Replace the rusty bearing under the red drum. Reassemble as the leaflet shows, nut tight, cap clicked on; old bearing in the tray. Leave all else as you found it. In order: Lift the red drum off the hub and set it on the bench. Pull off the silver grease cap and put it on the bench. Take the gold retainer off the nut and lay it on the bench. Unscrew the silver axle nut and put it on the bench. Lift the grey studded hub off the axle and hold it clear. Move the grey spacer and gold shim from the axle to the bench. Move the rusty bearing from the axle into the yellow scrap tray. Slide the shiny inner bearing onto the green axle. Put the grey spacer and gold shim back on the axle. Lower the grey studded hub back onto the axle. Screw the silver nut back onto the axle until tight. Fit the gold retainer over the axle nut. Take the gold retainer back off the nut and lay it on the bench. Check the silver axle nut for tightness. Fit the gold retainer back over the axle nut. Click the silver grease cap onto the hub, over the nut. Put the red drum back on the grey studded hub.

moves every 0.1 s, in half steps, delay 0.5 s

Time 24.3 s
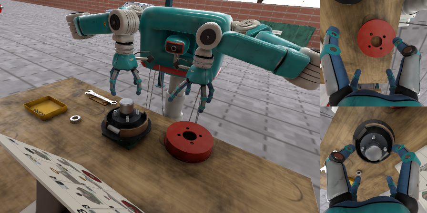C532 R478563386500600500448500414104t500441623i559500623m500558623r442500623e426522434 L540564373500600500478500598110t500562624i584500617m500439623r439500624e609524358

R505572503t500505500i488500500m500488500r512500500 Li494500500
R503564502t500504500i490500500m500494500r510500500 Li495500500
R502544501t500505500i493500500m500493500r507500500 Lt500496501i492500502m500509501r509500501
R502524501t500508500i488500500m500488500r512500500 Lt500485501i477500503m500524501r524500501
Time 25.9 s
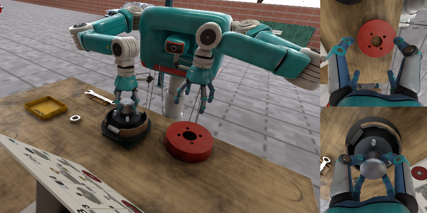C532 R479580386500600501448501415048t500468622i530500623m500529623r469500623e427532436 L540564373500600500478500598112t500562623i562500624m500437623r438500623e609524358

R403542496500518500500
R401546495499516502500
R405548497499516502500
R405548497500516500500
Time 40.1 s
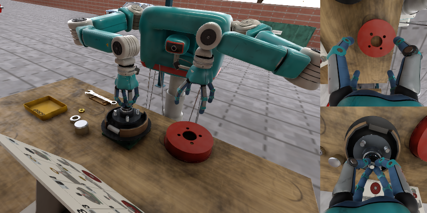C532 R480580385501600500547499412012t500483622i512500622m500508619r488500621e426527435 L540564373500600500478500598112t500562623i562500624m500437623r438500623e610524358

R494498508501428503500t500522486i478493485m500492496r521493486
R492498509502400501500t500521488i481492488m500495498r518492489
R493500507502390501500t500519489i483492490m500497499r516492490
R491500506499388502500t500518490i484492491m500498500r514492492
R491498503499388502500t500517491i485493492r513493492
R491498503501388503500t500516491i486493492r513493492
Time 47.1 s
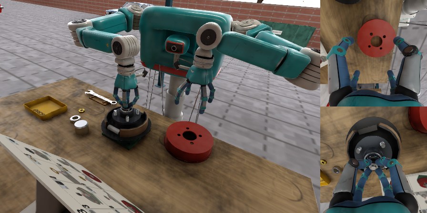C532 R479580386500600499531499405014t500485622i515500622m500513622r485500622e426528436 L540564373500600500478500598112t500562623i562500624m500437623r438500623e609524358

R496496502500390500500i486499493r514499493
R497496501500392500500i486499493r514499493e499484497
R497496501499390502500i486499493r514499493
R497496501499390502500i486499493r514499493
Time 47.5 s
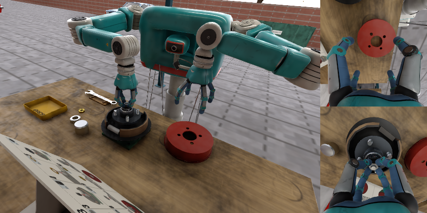C532 R479580386500600500590499457014t500486622i515500622m500514622r485500622e425526435 L541564373500600500478500598112t500562623i562500624m500437623r438500623e609524358

R497496501500390500500i486499493r514499493
R497496501500392500500i486499493r514499493
R497496501500390500500i486499493r514499493
R497496501500390500500i487499493r515499492
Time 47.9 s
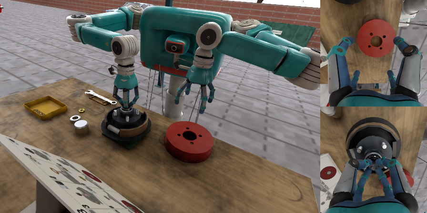C532 R479580386500600500593500537014t500486622i515500622m500514622r485500622e425523435 L541564373500600500478500598112t500562623i562500624m500437623r438500623e609524358

R497496501500392500500i487499493r515499492
R497496501499390502500t500507497i490499495m500490495r511499494e497486501
R497496501499390502500t500502499i496500498m500496498r504500498
R497496501500406500500t500499500i501500500m500501500r499500500
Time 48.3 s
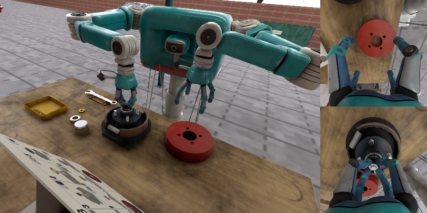C532 R479580386500600500546500589014t500486622i514500622m500514622r485500622e425522435 L540564373500600500478500598112t500562623i562500624m500437623r438500623e609524358

R497496501500482500500t500498500i502500500m500502500r498500500
R499498502500564500500t500497500i503500500m500503500r497500500
R502498501500602500500t500496499i505500500m500504500r497500499
R502498501500610500500t500493500i507500501m500508501r495500500
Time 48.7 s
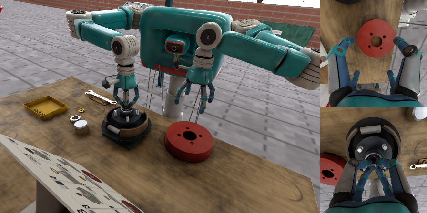C532 R479580386500600500459500591016t500485623i515500622m500514622r484500622e425520435 L541564373500600500478500598112t500562623i562500624m500437623r438500623e609524358

R502498501499610502500e499502502
R501498503499610502500t500497501i504500501
R502496501500610500500m500503500
R502498501500612500500i502500500
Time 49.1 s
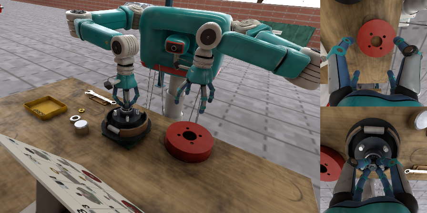C532 R479580386500600500501500600024t500481622i519500622m500518623r480500622e425521435 L540564373500600500478500598112t500562623i562500624m500437623r438500623e609524358

R502498501500612500500
R501498503500610500500
R501496503499610502500e499504502
R502498501499610502500
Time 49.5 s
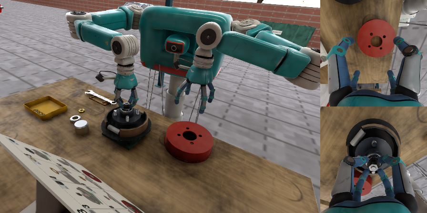C532 R479580386500600500567500575034t500476623i523500623m500523623r477500623e425522435 L540564373500600500478500598112t500562623i562500624m500437623r438500623e610523358

R502498501500610500500
R501498503500610500500
R501496503500612500500
R502496501500610500500e503508499
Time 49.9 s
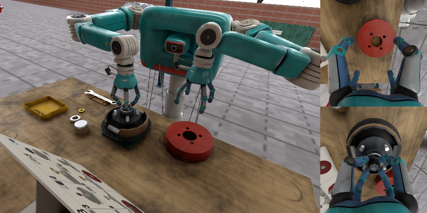C532 R479580386500600500600500491035t500476623i524500623m500524623r477500623e425524435 L540564373500600500478500598112t500562623i562500624m500437623r438500623e610524358

R502498501500610500500
R501498503499610502500
R501498503499610502500
R502496501500610500500
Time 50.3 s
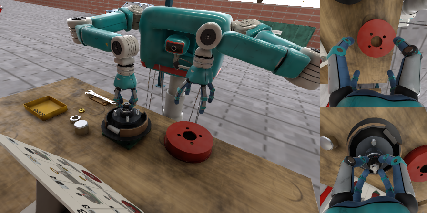C532 R479580386500600500569500428035t500476623i524500623m500524623r477500623e425526436 L540564373500600500478500598112t500562623i562500624m500437623r438500623e609524358

R500496500500612500500e502510501
R500498500500612500500
R501498503499610502500
R502498504499610502500
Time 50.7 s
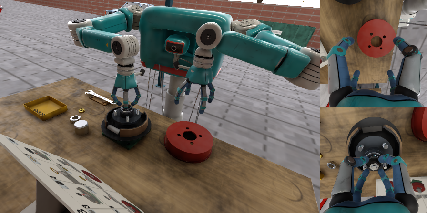C532 R479580386500600500494500400035t500476623i524500623m500524623r477500623e426529436 L540564373500600500478500598112t500562623i562500624m500437623r438500623e609524358

R502498501499610502500
R502496501498610499500t500504500i496500500m500496500r503500500e503514502
R501496503498610499500t500511500i488500500m500488500r511500500
R501498503500604500500t500509500i490500500m500490500r509500500
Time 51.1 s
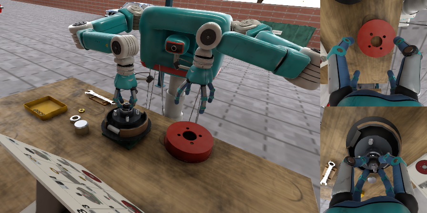C532 R479580386500600500423500437035t500476623i524500623m500524623r476500623e426532436 L540564373500600500478500598112t500562623i562500624m500437623r438500623e609524358

R502496501500566500500t500504498i494500497m500493497r506500498
R500494500t500507495i491500494m500491494r509500495
Rt500511493i487500492m500486491r513500492
Rt500511495i489500495m500487493r512500493
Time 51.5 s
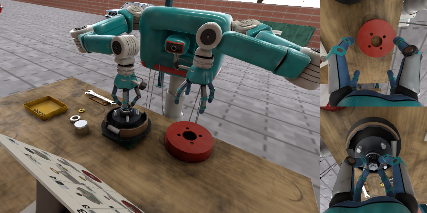C532 R479580386500600500403500523022t500483624i518500624m500518624r482500623e427535437 L540564373500600500478500598112t500562623i562500624m500437623r438500623e609523358

Rt500510495i490500496m500488494
Ri491500496
R499494502500492500500t500506497i495500498m500493497r507500497
R499494502500454500500
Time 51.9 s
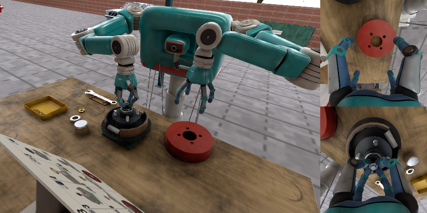C532 R479580386500600500409501541017t500484622i514500621m500515621r486500621e428537437 L540564373500600500478500598112t500562623i562500624m500437623r438500623e609524358

R499494502500414500500t500507496m500492496r508500496
R499496502500394500500t500509496i493500497m499491496r510500495
R499496502500390500500t500510495i491500495m499489495r512500494e492474497
R499496502500388500500i490500495
R499496502500388500500m499489494
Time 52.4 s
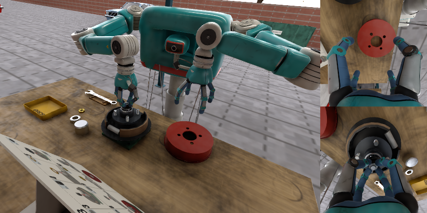C532 R479580386500600500402500519018t500484622i514500621m500515622r485500622e427536437 L540564373500600500478500598112t500562623i562500624m500437623r438500623e609524358

R499496502500388500500i490499495m499489494
R499496502500388500500i490499495m499489494r511499494
R499496502500388500500
R499496502500388500500
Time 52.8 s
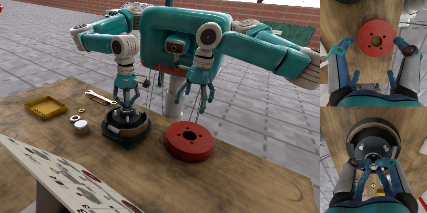C532 R479580386500600500413500451017t500484622i514500621m500514622r486500621e426532436 L540564373500600500478500598112t500562623i562500624m500437623r438500623e609523358

R498496503500388500500
R498496503500388500500
R498496503500388500500e497480498
R498496503500390500500
